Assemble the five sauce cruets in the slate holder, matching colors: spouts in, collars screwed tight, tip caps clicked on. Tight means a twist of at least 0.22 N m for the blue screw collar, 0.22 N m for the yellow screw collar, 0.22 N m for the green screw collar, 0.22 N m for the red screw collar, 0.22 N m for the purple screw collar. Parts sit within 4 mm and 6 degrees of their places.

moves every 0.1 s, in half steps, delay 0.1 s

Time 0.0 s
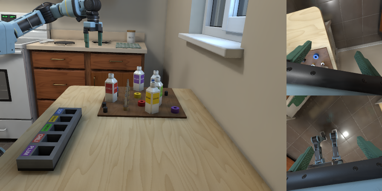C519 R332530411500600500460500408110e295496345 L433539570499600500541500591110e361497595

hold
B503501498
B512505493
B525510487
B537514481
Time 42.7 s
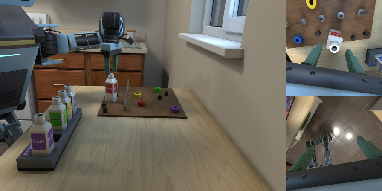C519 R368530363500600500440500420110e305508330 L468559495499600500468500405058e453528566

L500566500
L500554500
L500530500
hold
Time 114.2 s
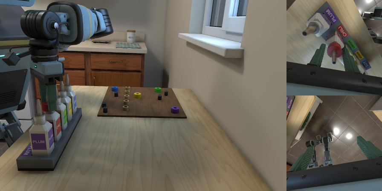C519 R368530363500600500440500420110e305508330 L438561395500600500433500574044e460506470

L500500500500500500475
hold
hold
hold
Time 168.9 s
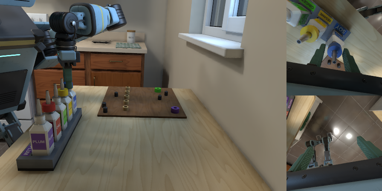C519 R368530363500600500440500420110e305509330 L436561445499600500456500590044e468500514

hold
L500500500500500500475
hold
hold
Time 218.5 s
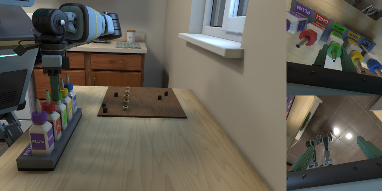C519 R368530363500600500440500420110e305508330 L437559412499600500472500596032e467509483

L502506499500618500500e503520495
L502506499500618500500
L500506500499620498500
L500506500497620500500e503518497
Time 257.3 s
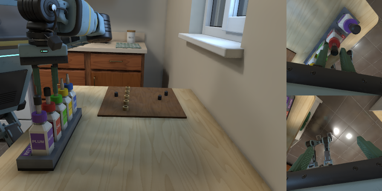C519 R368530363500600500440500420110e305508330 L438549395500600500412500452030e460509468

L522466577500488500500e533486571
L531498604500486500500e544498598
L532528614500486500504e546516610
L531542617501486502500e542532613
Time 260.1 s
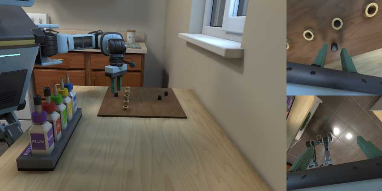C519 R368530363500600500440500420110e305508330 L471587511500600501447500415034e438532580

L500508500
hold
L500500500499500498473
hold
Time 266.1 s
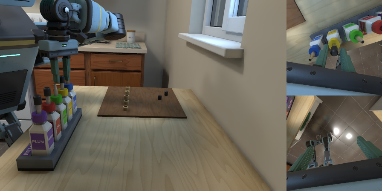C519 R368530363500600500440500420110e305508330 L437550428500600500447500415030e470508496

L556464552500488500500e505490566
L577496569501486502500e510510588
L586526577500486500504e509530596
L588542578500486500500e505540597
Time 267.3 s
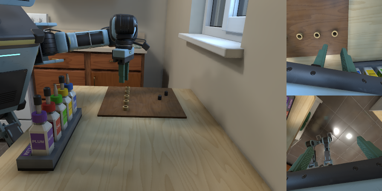C519 R368530363500600500440500420110e305508330 L484560470499600500473500404034e467523544

L588542578502486499500e484512537
L588542578499486498500e484508528
L586542577499486498500
L585542575502486499500
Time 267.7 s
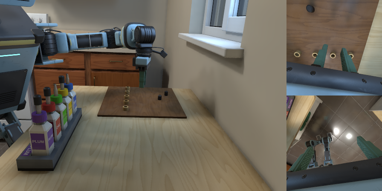C519 R368530363500600500440500420110e305508330 L505571489499600500486500401034e464527552

L580542569502486499500
L559536553500490497500
L538530534500494497500
L520516515
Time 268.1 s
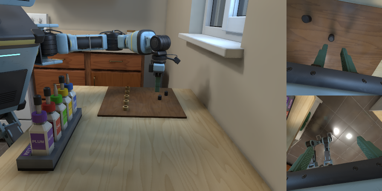C519 R368530363500600500440500420110e305508330 L521580504499600501496501400034e463530553

hold
L500500497
hold
hold
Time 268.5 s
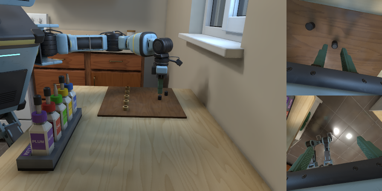C519 R368530363500600500440500420110e305508330 L524582505500600501497501400034e463530553

hold
L502512499
L503524500
L503536500
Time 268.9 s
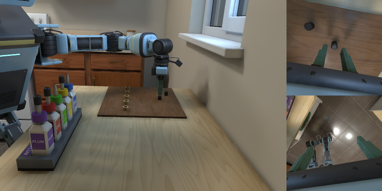C519 R368530363500600500440500420110e305508330 L524584505500600501497501400034e463530553

L502540499
L500528500
hold
hold
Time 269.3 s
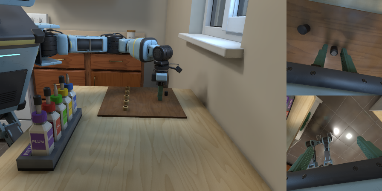C519 R368530363500600500440500420110e305508330 L524590505500600501497501400034e464532552

L500498500500498500473
hold
hold
hold
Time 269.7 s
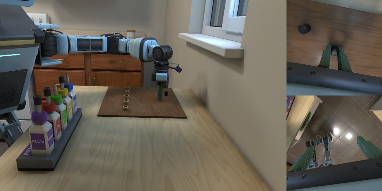C519 R368530363500600500440500420110e305508330 L524590505500600501498501400017e464532552

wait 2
L495484494
L486466483e500486500
Re502504499 L464454460e498482501
L442454436e500482500
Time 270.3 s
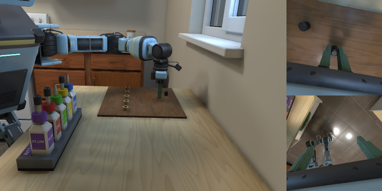C519 R368530363500600500440500420110e305508330 L523586504500600501498501400017e464531552

L428456422
L424456417
L423458416
L423460416
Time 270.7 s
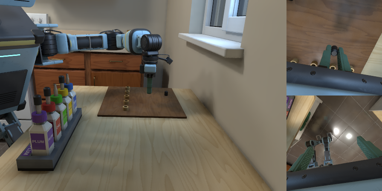C519 R368530363500600500440500420110e305508330 L509577488501600501498501400017e464528551

L423460416
L424460417498502501500e520480455
L424460417e518476446
L424460417e519474441
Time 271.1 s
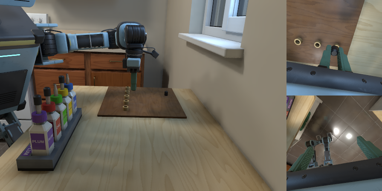C519 R368530363500600500440500420110e305508330 L492568470501600501497501400017e468525542

L423460416e518472431
L423458416e516472425
L424460417e512472420
L424460417500500503500e507468417
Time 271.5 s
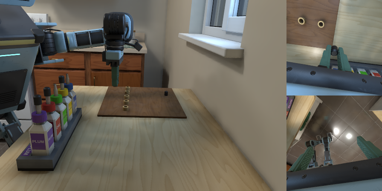C519 R368530363500600500440500420110e305508330 L475559452501600501497501400017e472519527

L423460416e502468411
L423458416e495464409
L424460417e486462405
L424460417
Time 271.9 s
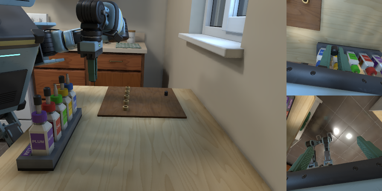C519 R368530363500600500440500420110e305508330 L458550434500600501497501400017e472511508

L425462422
L431466425
L446480441e474478436
L463494461
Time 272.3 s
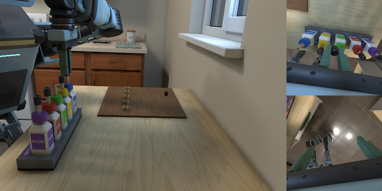C519 R368530363500600500440500420110e305508330 L442542417500600501497501400017e467505487

L483500483
hold
L500500500
L500500500
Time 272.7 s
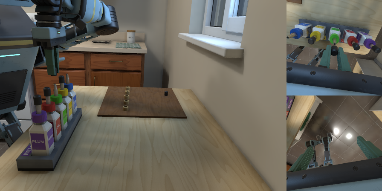C519 R368530363500600500440500420110e305508330 L437541412500600501497501400017e464503482

L500502500
L502516499
L503530497
L503536500
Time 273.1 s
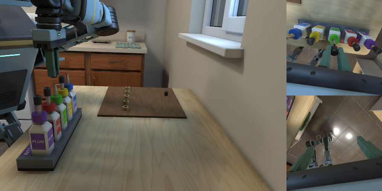C519 R368530363500600500440500420110e305508330 L437542412500600501497501400017e465504481

L501534502
L500530500
L499526498
L500524500
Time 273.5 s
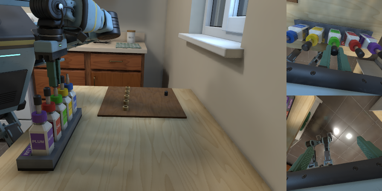C519 R368530363500600500440500420110e305508330 L437550412500600501497501400017e466508482

L500522500e503504503
L500522500500500500500
hold
hold
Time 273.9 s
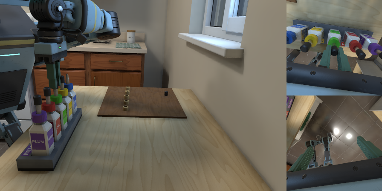C519 R367530363500600500440500420110e305508330 L437551412500600500497500400017e466508482

hold
L500508500
L500496500
L500492500
hold
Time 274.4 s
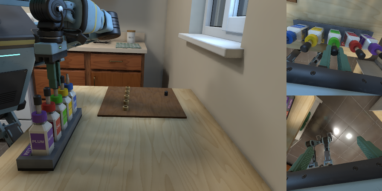C519 R368530363500600500440500420110e305508330 L438551412500600500497500400017e466508482

hold
hold
L500502500
L500506500500500500513
L500506500
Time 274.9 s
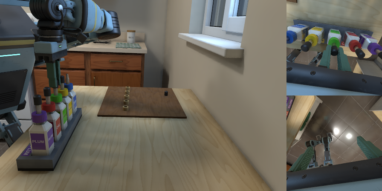C519 R368530363500600500440500420110e305508330 L437550412500600500497500400017e466508482

hold
hold
hold
hold
L501478502
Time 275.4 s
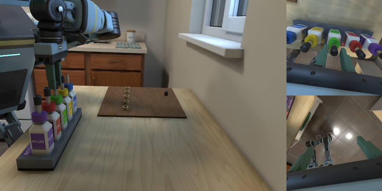C519 R368530363500600500440500420110e305508330 L437551412500600500497500400030e466508482

L505456506
L525450531500496500500
L551462559500494500500e515484565
L570492579500494500500e524504589
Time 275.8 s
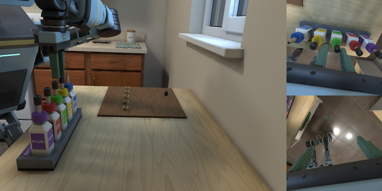C519 R367530362500600500440500420110e305508330 L441543416500600500499500400030e466505485

L577520590501494502504e526524598
L579534593501494502500e521532602
L579534593502494499500
L579536593502494499500
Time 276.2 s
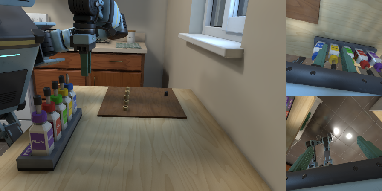C519 R368530363500600500440500420110e305508330 L458547435499600500503500400034e472509506

L579534593500494500500
L581534592500494500500e491528593
L581534592502494499500
L578534591502494499500
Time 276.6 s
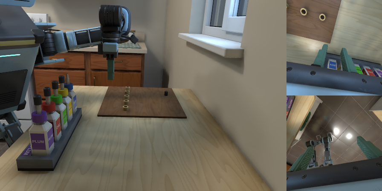C519 R368530363500600500440500420110e305508330 L475554455499600500508500400034e472517528

L578536591502494499500
L581536592500494500500
L579534593500494500500e473516561
L578534591502494499500
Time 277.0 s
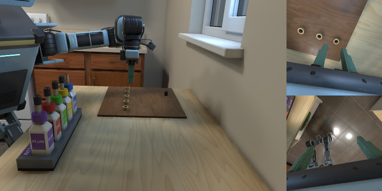C519 R368530363500600500440500420110e305508330 L493562475499600500512500401034e467523544

L578534591500494497500
L578536591502494499500
L579534593502494499500
L579534590502494499500
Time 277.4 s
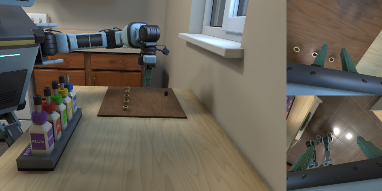C519 R368530363500600500440500420110e305508330 L508569493499600501516501401034e463527553

L579534590500492500500
L577534590499494498500e501502502
L571536584500494497500e505500493
L554530562
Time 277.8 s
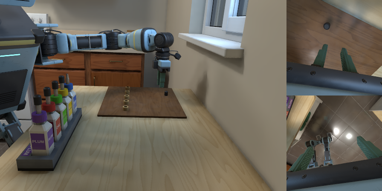C519 R368530363500600500440500420110e305508330 L525576513499600500521500402034e462529555

L536528538502498499500
L518516516
hold
hold
